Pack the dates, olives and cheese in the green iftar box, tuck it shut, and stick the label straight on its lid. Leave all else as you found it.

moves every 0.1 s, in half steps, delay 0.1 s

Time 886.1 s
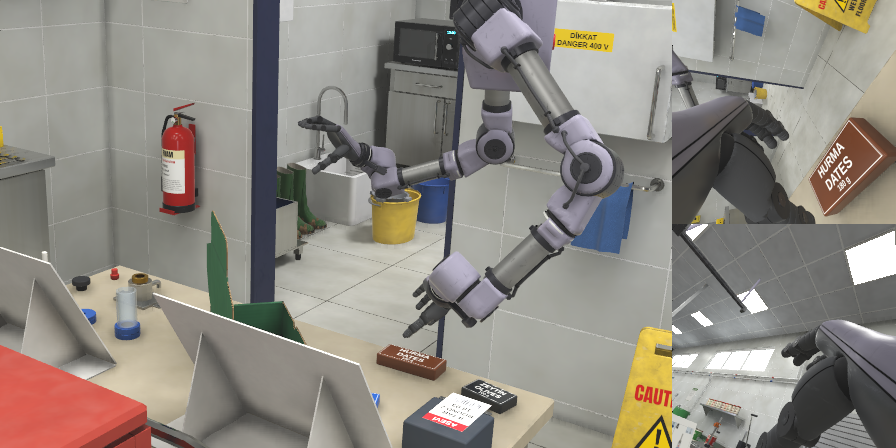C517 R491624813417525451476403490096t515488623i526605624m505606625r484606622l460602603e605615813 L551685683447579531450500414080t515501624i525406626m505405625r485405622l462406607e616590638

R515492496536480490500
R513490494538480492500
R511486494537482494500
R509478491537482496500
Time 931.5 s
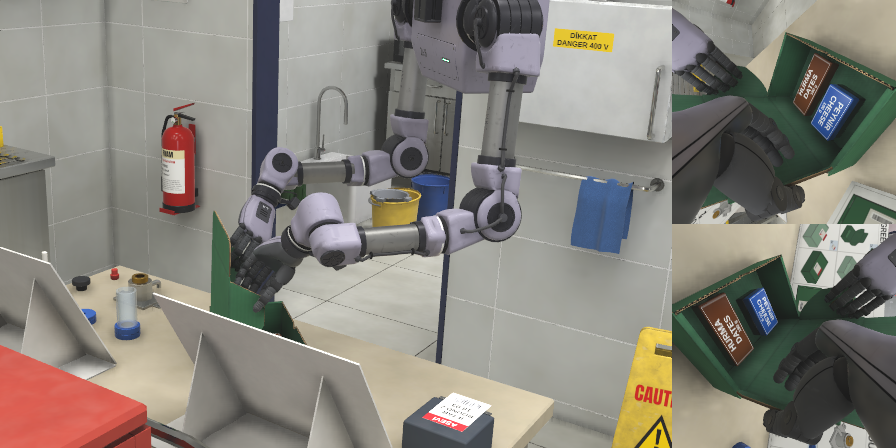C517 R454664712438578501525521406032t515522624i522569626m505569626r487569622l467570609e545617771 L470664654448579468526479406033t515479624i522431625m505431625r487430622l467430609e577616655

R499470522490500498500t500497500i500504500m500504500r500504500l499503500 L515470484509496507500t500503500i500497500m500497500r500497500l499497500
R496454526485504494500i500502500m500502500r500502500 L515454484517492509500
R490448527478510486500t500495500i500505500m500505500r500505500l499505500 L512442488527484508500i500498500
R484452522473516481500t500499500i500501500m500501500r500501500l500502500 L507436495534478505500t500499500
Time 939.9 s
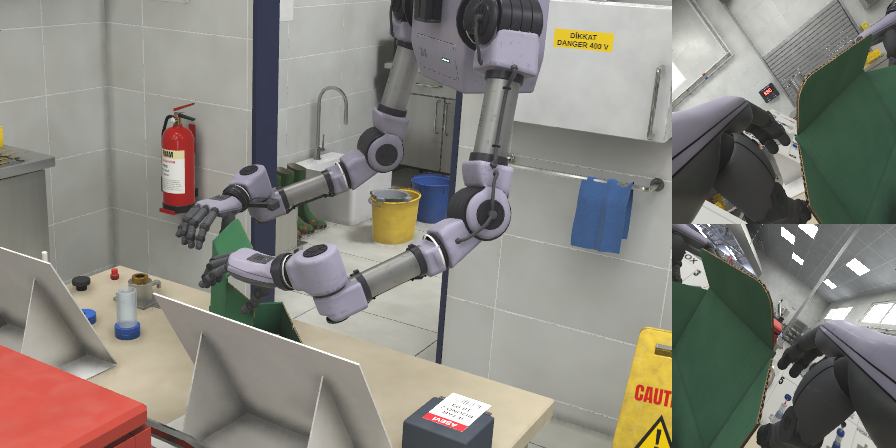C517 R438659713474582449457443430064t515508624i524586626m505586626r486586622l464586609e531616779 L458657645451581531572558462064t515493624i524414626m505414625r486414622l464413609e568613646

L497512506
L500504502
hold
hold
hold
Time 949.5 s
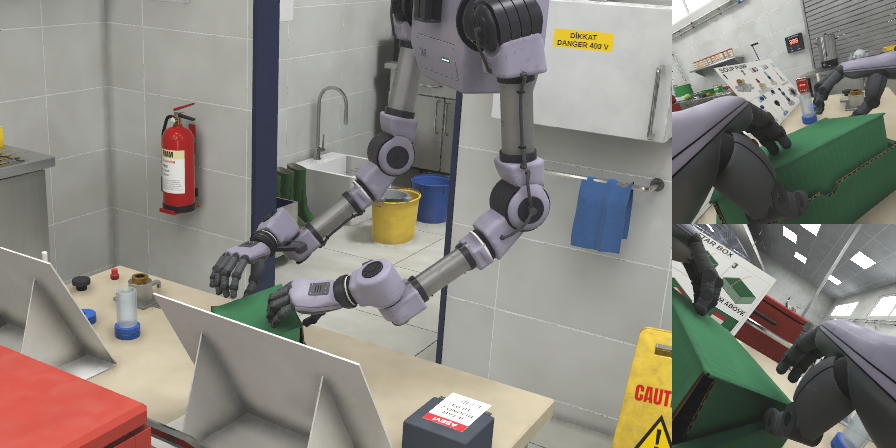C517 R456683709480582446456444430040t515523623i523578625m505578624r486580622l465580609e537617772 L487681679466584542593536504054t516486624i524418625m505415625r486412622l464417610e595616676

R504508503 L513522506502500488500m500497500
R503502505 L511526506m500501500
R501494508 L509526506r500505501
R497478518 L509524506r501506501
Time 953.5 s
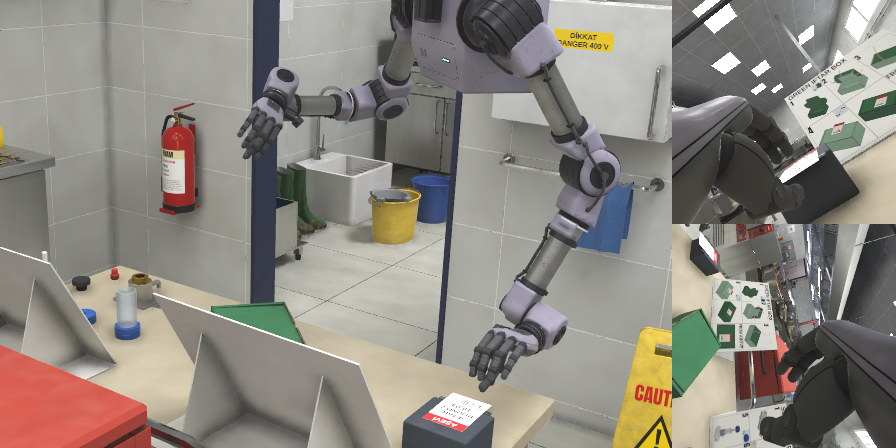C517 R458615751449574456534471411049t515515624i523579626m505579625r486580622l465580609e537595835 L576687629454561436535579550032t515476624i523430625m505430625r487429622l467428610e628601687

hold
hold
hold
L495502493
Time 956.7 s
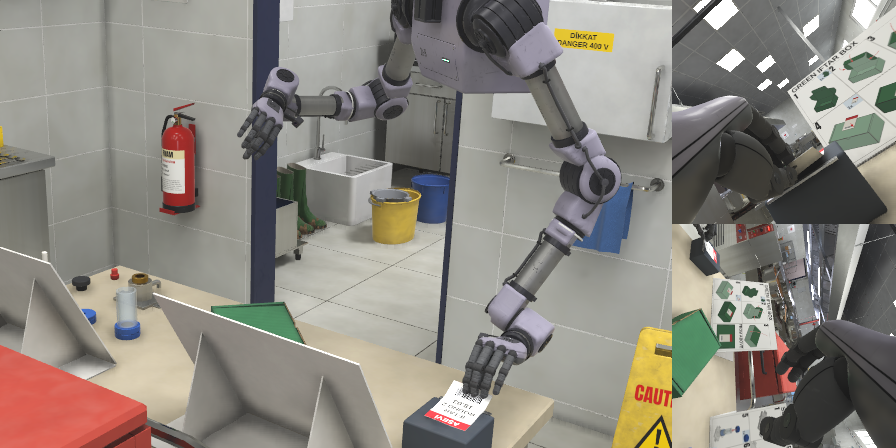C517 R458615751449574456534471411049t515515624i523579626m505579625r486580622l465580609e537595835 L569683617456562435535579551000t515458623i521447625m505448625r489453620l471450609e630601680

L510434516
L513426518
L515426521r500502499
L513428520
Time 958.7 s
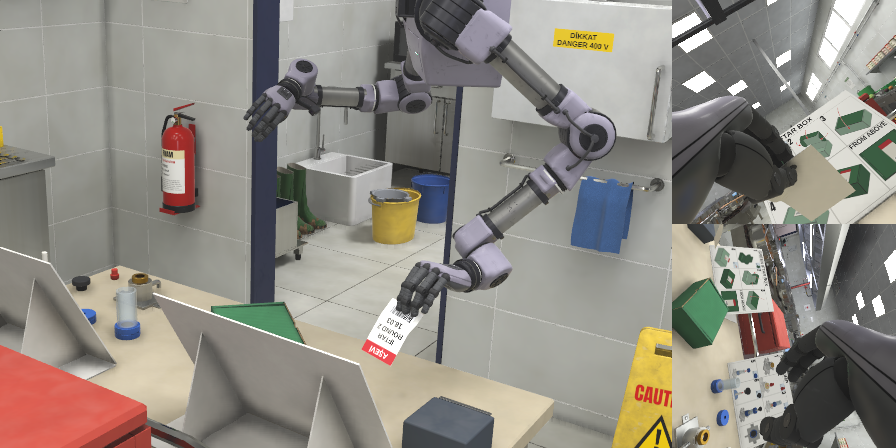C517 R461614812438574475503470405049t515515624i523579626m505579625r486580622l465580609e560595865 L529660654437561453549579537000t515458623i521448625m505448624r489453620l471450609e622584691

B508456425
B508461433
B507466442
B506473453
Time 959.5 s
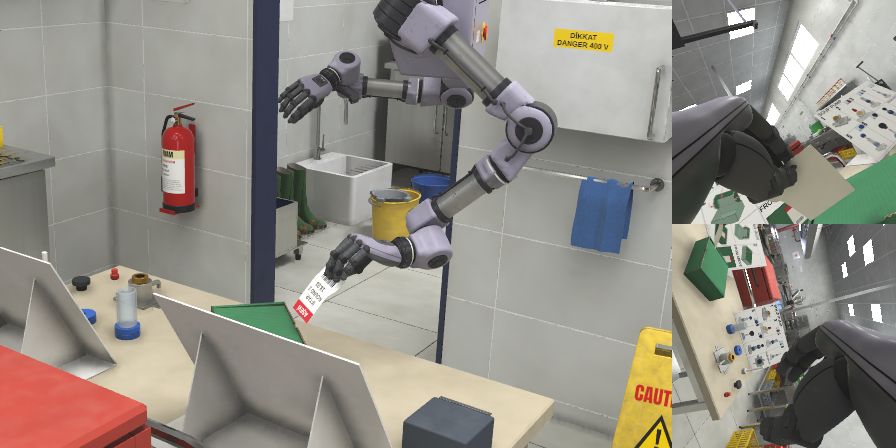C517 R476614855433574490481471406049t515515624i523579626m505579625r486580622l465580609e587595885 L505660686428562469557579524000t515458623i521448625m505448624r489453620l471450609e601584701

hold
hold
hold
L488502500500502500500
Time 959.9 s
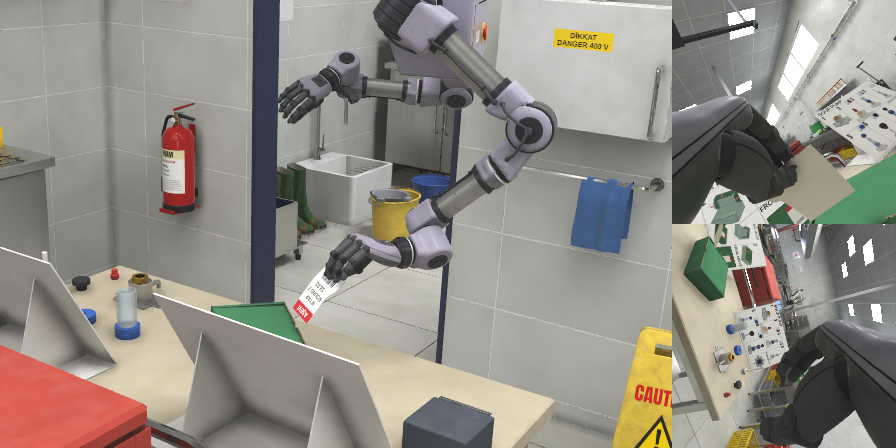C517 R476615854433574490481471406049t515515624i523579626m505579625r486580622l465580609e587595885 L505660685428562469556579524000t515458623i521448625m505448624r489453620l471450609e601584701

L471502502498504500500
L449504502498506502500
L433506503498508502500
L417508503496510501500
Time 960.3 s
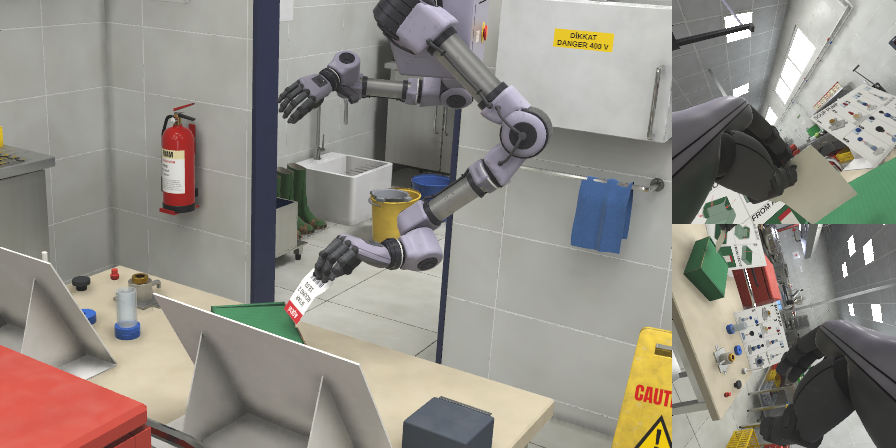C517 R476615855433574490481471406049t515515624i523579626m505579625r486580622l465580609e587595885 L494661686426560471557580520000t515458623i521448625m505448624r489453620l471450609e596588698

L406506503496512501500
L402506505496512501500
L402508505496512501500
L412506504496510501500
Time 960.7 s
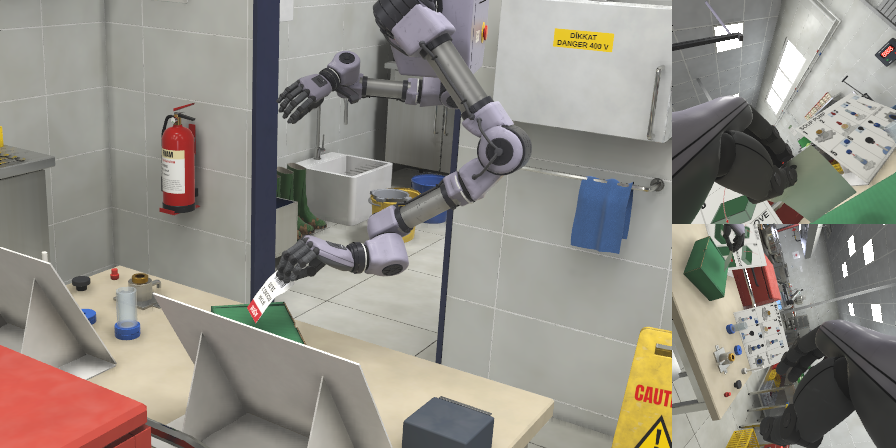C517 R476615855433574490481471406049t515515624i523579626m505579625r486580622l465580609e587595885 L476663687423559475557581514000t515458623i521448625m505448624r489453620l471450609e584597693

L423506502496508501500
L443504501496506501500
L461502502498506502500
L482500501
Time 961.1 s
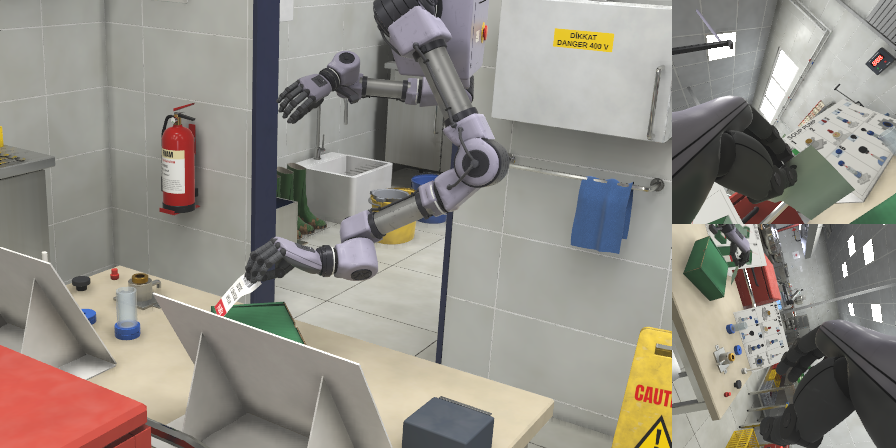C517 R476615855433574490481471406049t515515624i523579626m505579625r486580622l465580609e587595885 L462663688421557478557582508000t515458623i521448625m505448624r489453620l471450609e575602691

Lt501490497m500506497
hold
hold
L502508500
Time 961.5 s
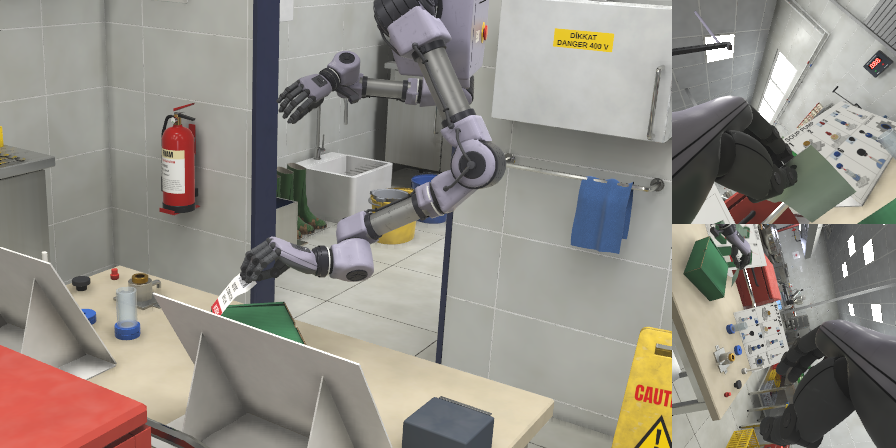C517 R476615855433574490481471406049t515515624i523579626m505579625r486580622l465580609e587595885 L462663688421557478557582508000t515459623i521448625m505448624r489453620l471450609e575602691

L504516501
L510528504500498498500
L515536504
L525540508
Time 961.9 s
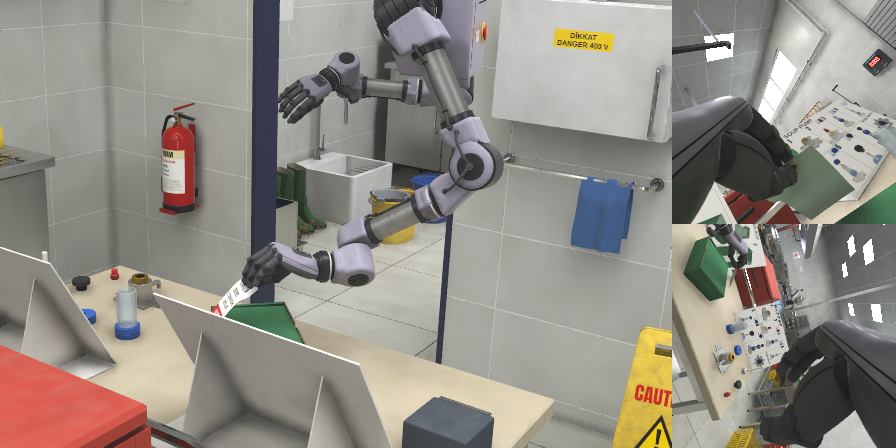C517 R476615855433574490481471406049t515515624i523579626m505579625r486580622l465580609e587595885 L465670689421558478557581509000t515459623i521448625m505448624r489453620l471450609e574604694

L531536509
L537534510
L537532510
L533532509
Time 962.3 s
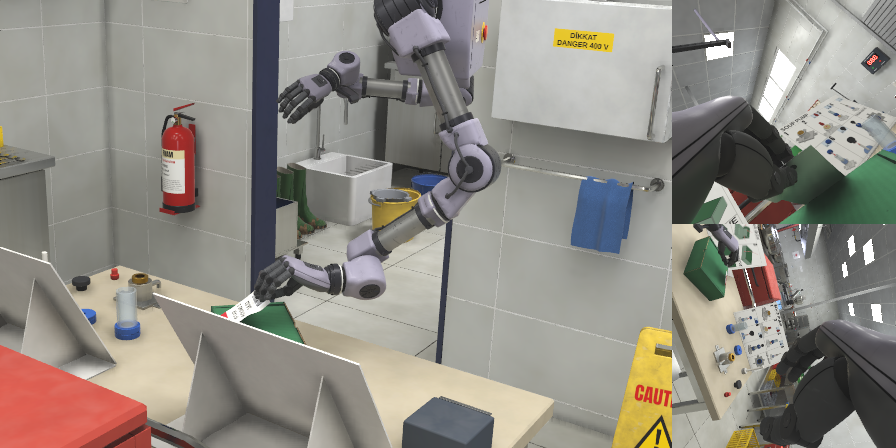C517 R476615855433574490481471406049t515515624i523579626m505579625r486580622l465580609e587595885 L471676690421558478557582509000t515459623i521448625m505448624r489453620l471450609e575606700

L527532508
L523530506
L517526505
L514520504
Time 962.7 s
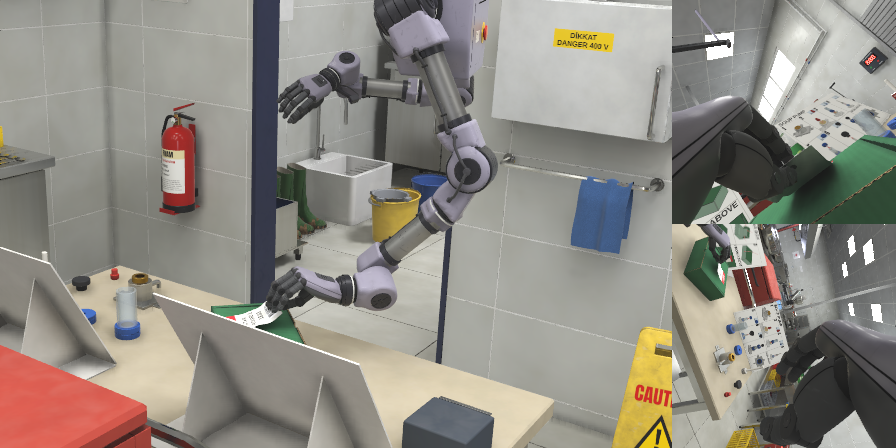C517 R476615855433574490481471406049t515515624i523579626m505579625r486580622l465580609e587595885 L477682692421558478557582509000t515459623i521448625m505448624r489453620l471450609e573607704

L508512503t501493498i499507497m500504498
L504506501t500497499i500502499m500501499
Lt500500499i500499500m500499500
L502500500t500500499r500499500l500499500
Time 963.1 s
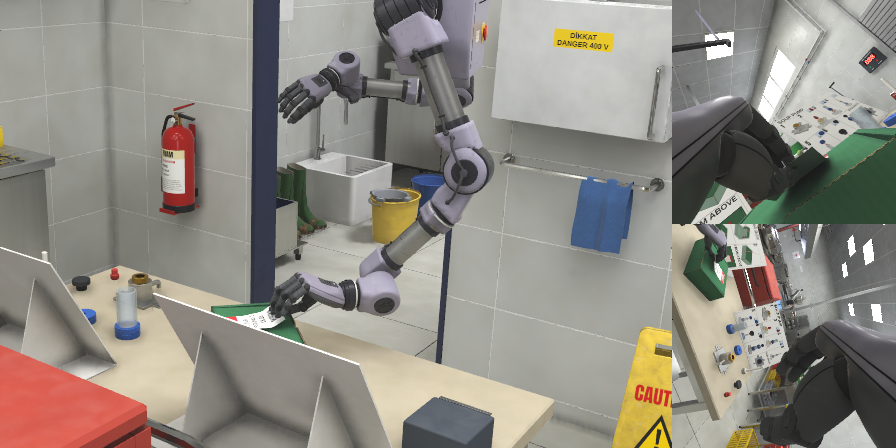C517 R476615855433574490481471406049t515515624i523579626m505579625r486580622l465580609e587595885 L477683692421558478557582509000t515460623i521447625m505447624r489453620l471450609e573608705

Lt500501500i500499500m500499500r500498500l500498500
Lt500501500i500499500m500499500
Lt500503500i500497500m500497500r500496500l499496500
Lt500506500i500495500m500494500r499493501l499495500
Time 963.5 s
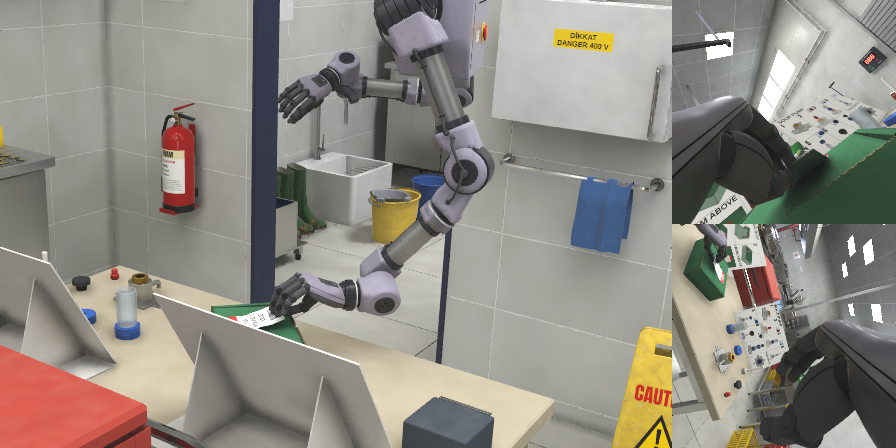C517 R476615855433574490481471406049t515515624i523579626m505579625r486580622l465580609e587595885 L477683692421558478557581509001t515461623i521445625m505446624r489451620l471447609e573608705

Lt500507501i500495501m500494501r499491501l498492500
Lt500507501i500496501r499491501
Lt500506501i500497501m500497501r499493500l499494500
L499498496501500494500t500506500i500497500m500497500r500495500l499496500
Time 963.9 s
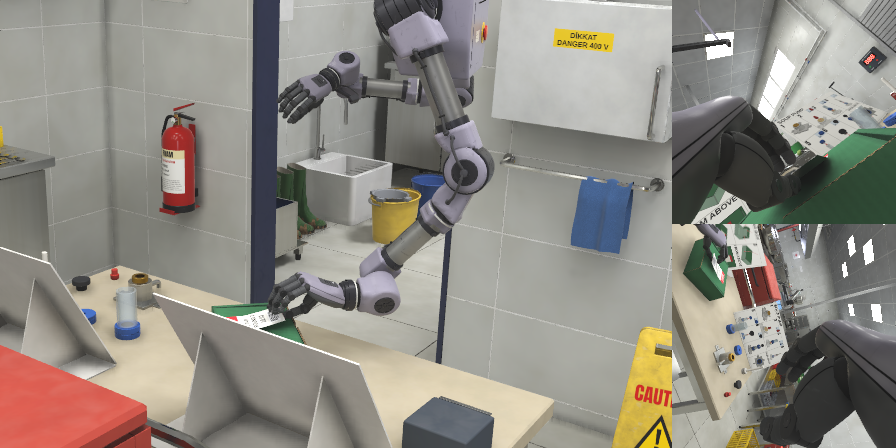C517 R476615855433574490481471406049t515515624i523579626m505579625r486580622l465580609e587595885 L477683692421558478557582509015t515469624i522440626m505440625r488440621l469439609e573608705

L497498493502498488500t500504500i500498500m500498500r500498500
L493496491503498480500t499504500i500497500m500497500r500497500l499497500
L491494491506498475500t499503500
L489492492508500473500t498504500i500497500m500497500r500496500l499497500
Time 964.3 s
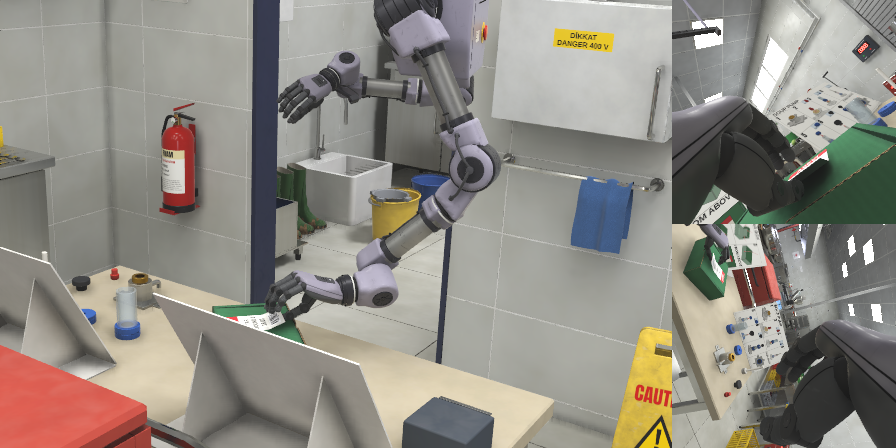C517 R476615855433574490481471406049t515515624i523579626m505579625r486580622l465580609e587595885 L476683690431569478569572512023t516474624i522436626m505436625r488436621l468434609e576605700

L490492498508500475500
L491492503505502479500t498503500i500497500m500497500r500497500l499497500
L497492506505502483500t499502500i500497500m500497500
L507494509506502487500t500503500i500497500m500497500r500497500l499497500
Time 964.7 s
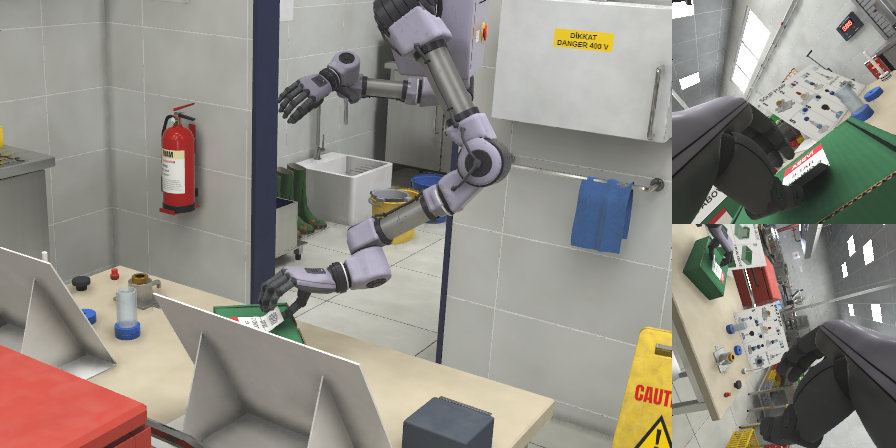C517 R476615854433574490481471406049t515515624i523579626m505579625r486580622l465580609e587595885 L475682691441579481578562514029t513477624i522433626m505433625r487433621l467432609e578600691

L517496511506502491500t501502500i500498500m500498500
L525498510t502503500i500497500m500497500r500497500l499498500
L529498509l500498500
L531498509t501500500i500498500m500498500r500498500
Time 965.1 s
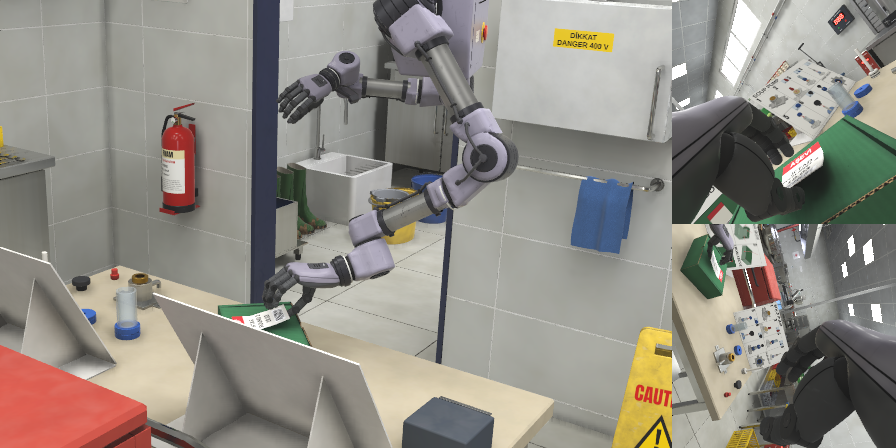C517 R476615855433574490481471406049t515515624i523579626m505579625r486580622l465580609e587595885 L480682693444581484580558515036t515480624i523430626m505430625r487429621l467429609e581597690

L525498506t500498500
L519498505
L514500504
Lt500499500
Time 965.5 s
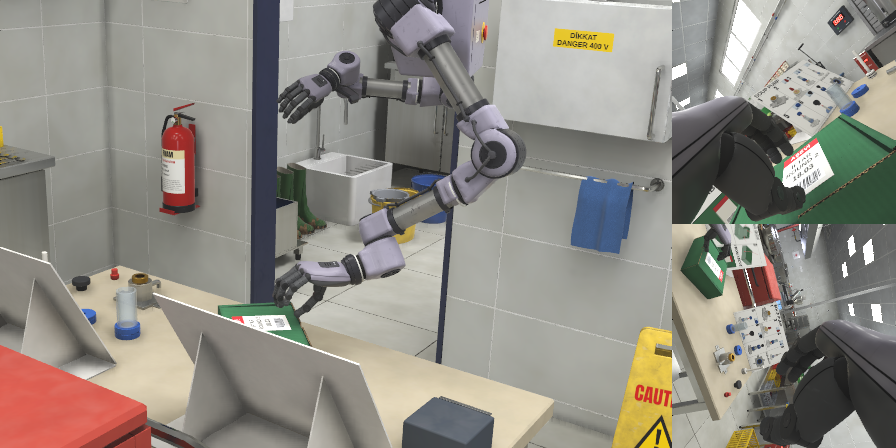C517 R476615855433574490481471406049t515515624i523579626m505579625r486580622l465580609e587595885 L484681694444581484580558515035t515478624i523429626m505429625r487428621l467428609e585596692

L502500500
hold
hold
L494500499502500500500
L486498498504498503500
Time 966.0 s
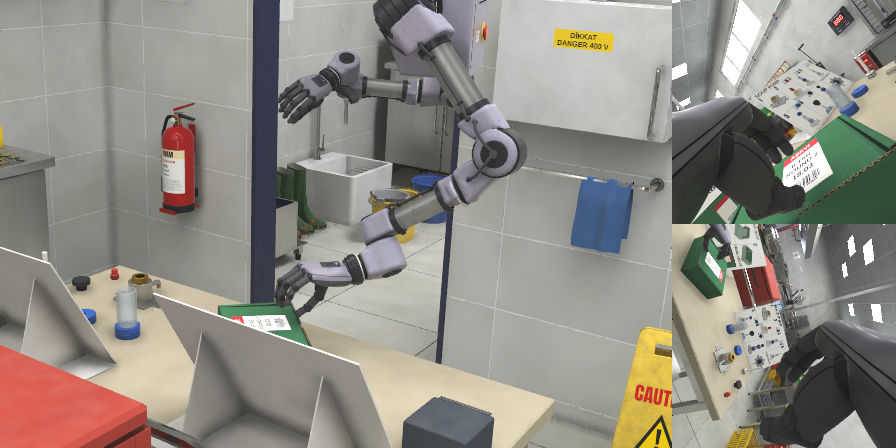C517 R476615855433574490481471406049t515515624i523579626m505579625r486580622l465580609e587595885 L483681694444581484580558515034t515478624i523429626m505429625r487428621l467428609e585596692

L474500500506498503500
L467502503506498503500
L465508507
L468512509502498500500
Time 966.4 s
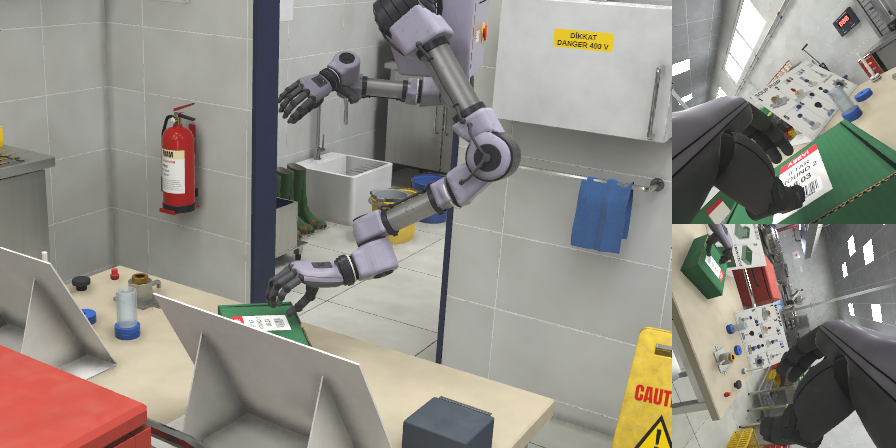C517 R476615855433574490481471406049t515515624i523579626m505579625r486580622l465580609e587595885 L477682695443581486579559518034t515478624i523429626m505429625r487428621l467428609e581599691

L469516505
L466514499
L457508491
L447504490
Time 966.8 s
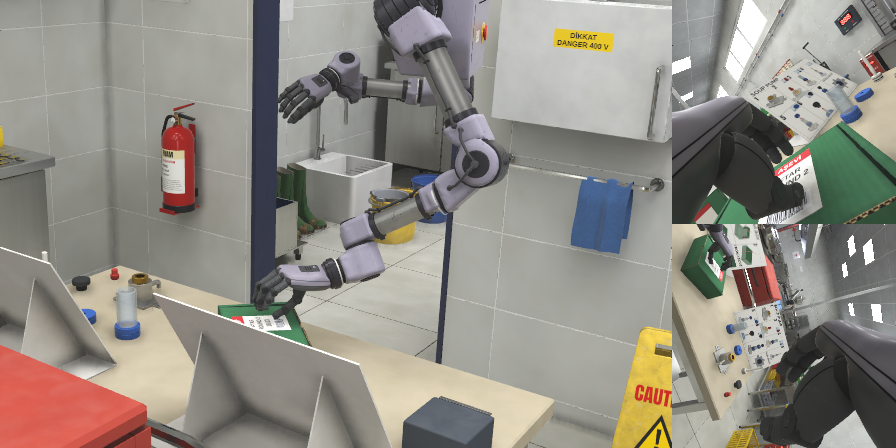C517 R476615855433574490481471406049t515515624i523579626m505579625r486580622l465580609e587595885 L471684695443581486579559519030t516474624i523429626m505429625r487428621l467428609e575602691

L441502487t499505501
L444502485t499506501
L444502483t499507501
L449502478t499508502
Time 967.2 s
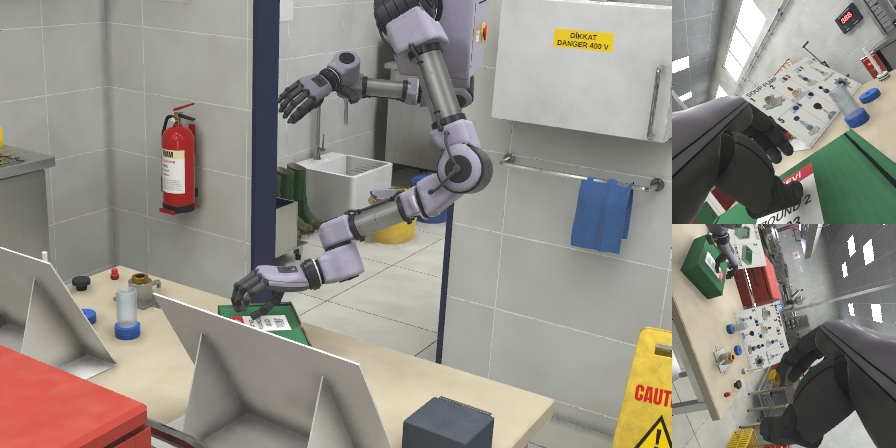C517 R476615855433574490481471406049t515515624i523579626m505579625r486580622l465580609e587595885 L458684692443581486579559519030t515474623i523429626m505429625r487428621l467428609e566605687

L464502470t499509502
L482504461t499509502
L504506460t498510501
L522506465
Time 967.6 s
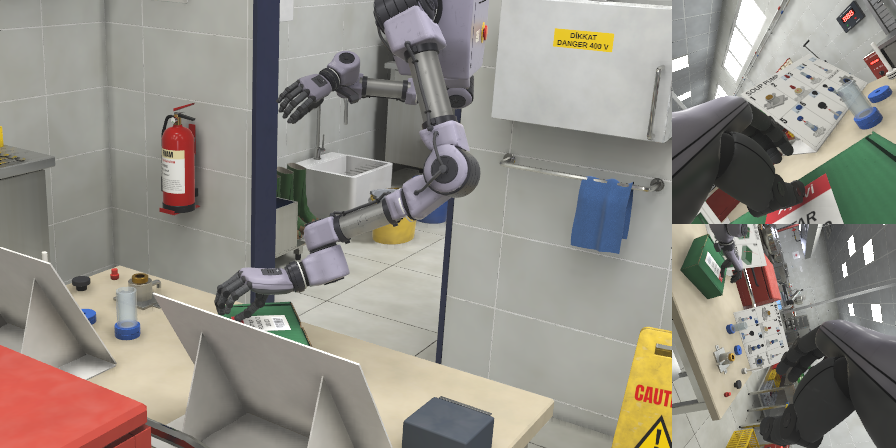C517 R476615855433574490481471406049t515515624i523579626m505579625r486580622l465580609e587595885 L455683685443581487579559519030t517474624i523429626m505429625r487428621l467428609e561604682

L542506480t496511501
L554506492t496512501
L560508505t496513501
L563508512t497513501
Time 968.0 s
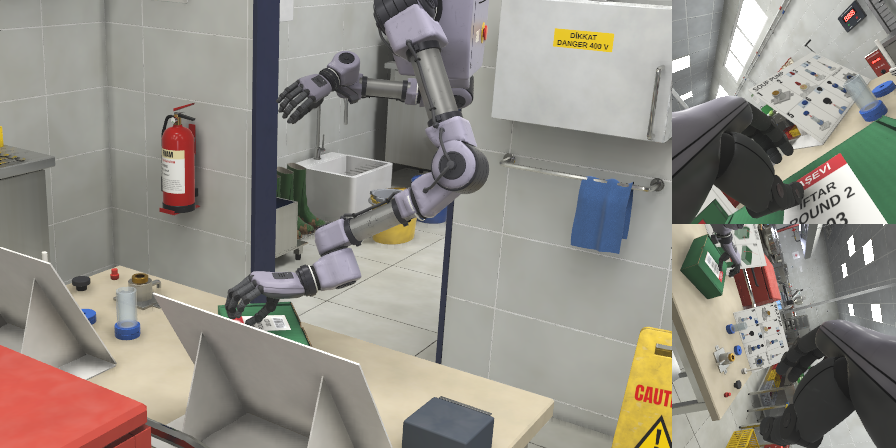C517 R476615854433574490481471406049t515515624i523579626m505579625r486580622l465580609e587595885 L464684684443581486578559519031t514474624i523429626m505429625r487428621l467428609e567601682

L564508516t498514501
L562506516t499515501i500499500m500499500l500499500
L555502513t499516501
L545494509t499516501m500499500r500499500l500499500
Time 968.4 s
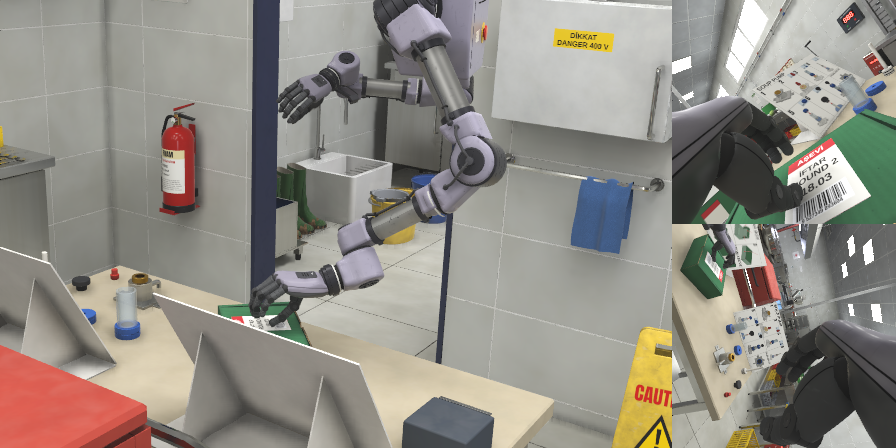C517 R476615855433574490481471406049t515515624i523579626m505579625r486580622l465580609e587595885 L475683686443581486579559519035t514478624i523428626m505428625r487428621l467427609e576599685

L534476505t499520500i500496500m500496500r500495500l499496500
L522454499t500514500i500498500m500498500r500498500l500498500
L511426494498500502500t501504500i500496500m500496500r500496500l499496500
L507406495t502496500i501494500m500494500r500495500l499494500
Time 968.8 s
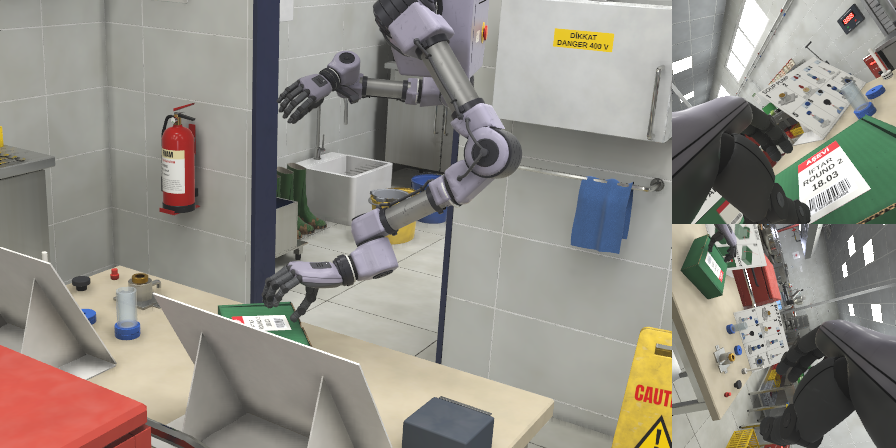C517 R476615855433574490481471406049t515515624i523579626m505579625r486580622l465580609e587595885 L479674686443581485578559519054t514494625i523425626m505425625r487425621l466424609e581591679

L506402501t501497500i501491500m500491500r499491500l498491500
L504410503t501501500i501490500m500490500r499490500l499493501
L501428504502500500500l499497501
L501452504m500497500l500498500
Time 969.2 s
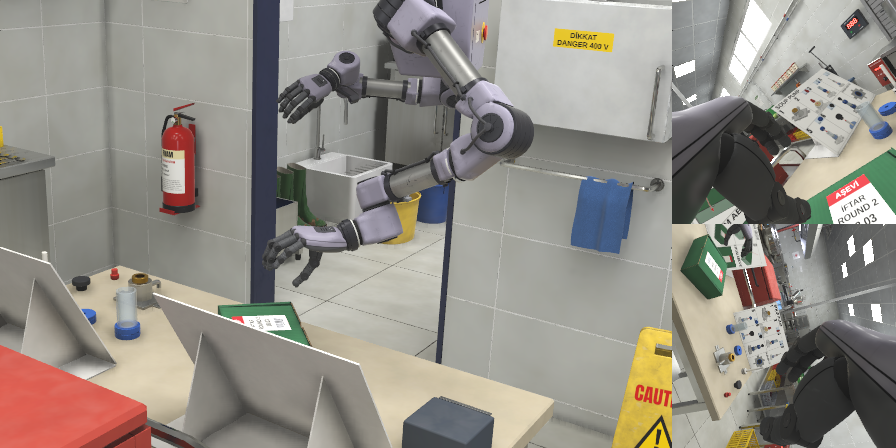C517 R476615854433574490481471406049t515515624i523579626m505579625r486580622l465580609e587595885 L480656686443581485578559519064t515492625i524414626m505414625r486414621l464415610e579577663

L501478504l500498500
L500494502500502500500
hold
hold
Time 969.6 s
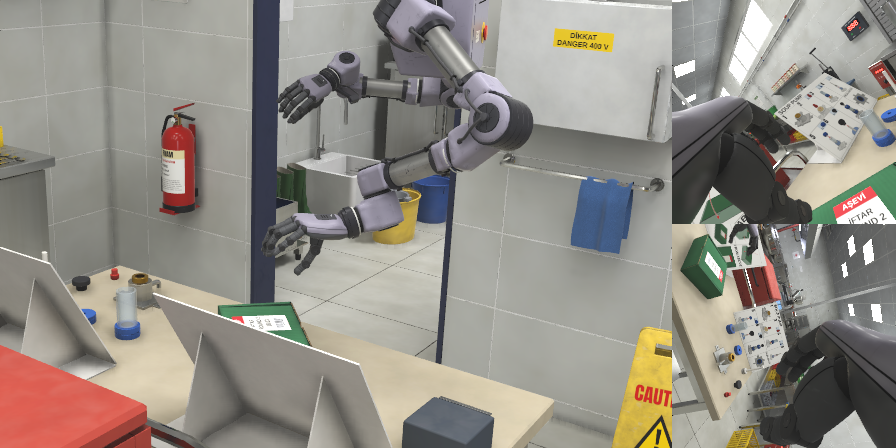C517 R476615855433574490481471406049t515515624i523579626m505579625r486580622l465580609e587595885 L480653687443581486579559518065t515493625i524413626m505413625r486413621l464413610e578575661

Ll500499500
hold
hold
hold
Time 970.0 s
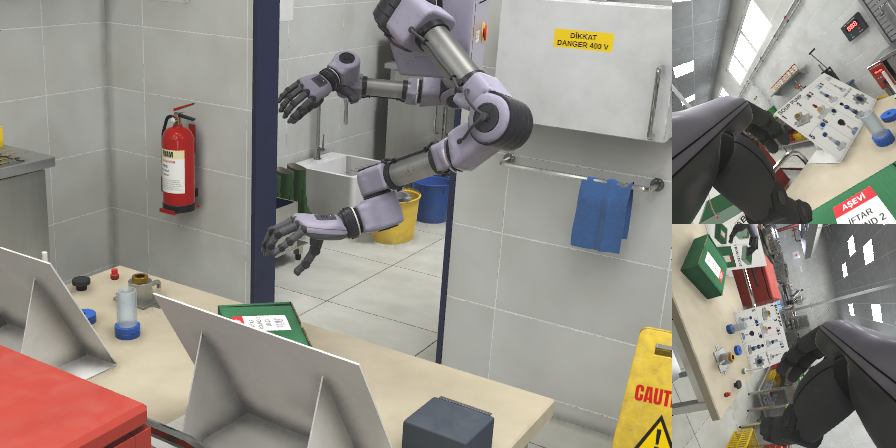C517 R476615855433574490481471406049t515515624i523579626m505579625r486580622l465580609e587595885 L480653687443581486579559518065t515493625i524413626m505413625r486413621l464413610e578575661

hold
hold
hold
hold
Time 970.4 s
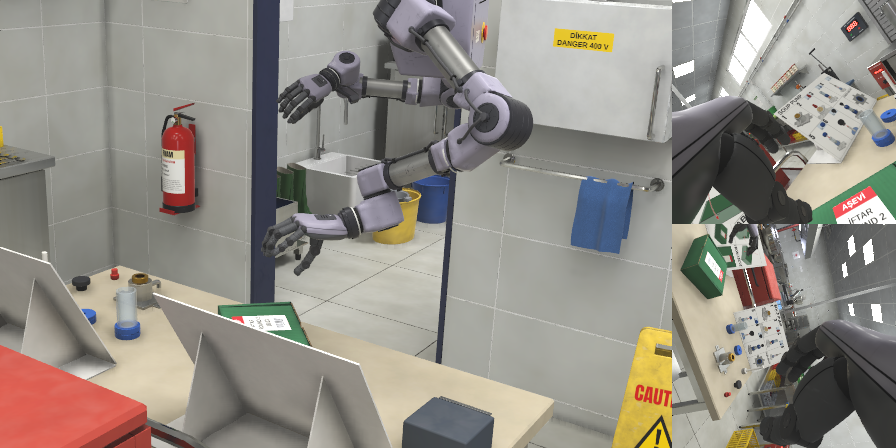C517 R476615855433574490481471406049t515515624i523579626m505579625r486580622l465580609e587595885 L480653687443581486579559518065t515493625i524413626m505413625r486413621l464413610e578575661

done
